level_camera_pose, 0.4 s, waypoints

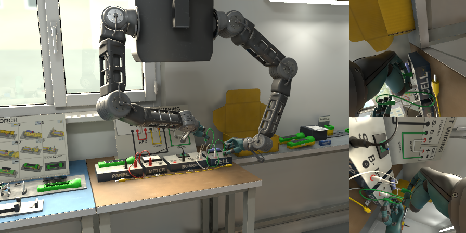R 156 401 1507, 81 52 28, -33 1 94, 0, tips 20 35 106, 18 57 107, 7 45 63, -10 44 56. L 229 484 1533, -92 39 9, -5 10 -99, 0, tips 17 -36 106, 19 -56 107, 6 -45 62, -10 -43 56. Base. Camera 543, 0 19 98, 100 2 0
R539600627581552528467501594000t500500500i500500500m500500500r500500500 L557621633408539509495510401000t500500500i500500500m500500500r500500500 B500500500

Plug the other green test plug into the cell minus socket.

R539600626581552528467501594000t500508496i501492496 L557623633411545507496508400000t503482489i504518488r500502500
